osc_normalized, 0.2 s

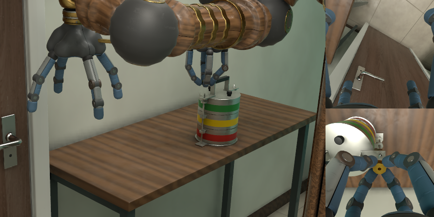R 481 -129 232, 0 0 -100, 73 68 0, 19, tips 0 -20 177, 19 1 177, -1 18 177, -19 0 177. L 414 501 322, 0 0 -100, -96 29 0, 195, tips 0 110 179, 110 0 179, 0 -110 179, -110 0 179. Camera -506 1327 711, 59 -74 -32, -77 -63 4

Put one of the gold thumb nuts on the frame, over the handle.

[-0.003, -0.001, -0.023, 0.000, 0.000, 0.000, 0.96, 0.000, 0.000, 0.000, 0.000, 0.000, 0.000, 0.000, 0.000, 0.000, 0.000, 0.000, 0.000, 0.000, 0.000, 0.000, 0.000, 0.000, 0.000, -1.00, 0.000, 0.000, 0.000, 0.000, 0.000, 0.000, 0.000, 0.000, 0.000, 0.000, 0.000, 0.000]
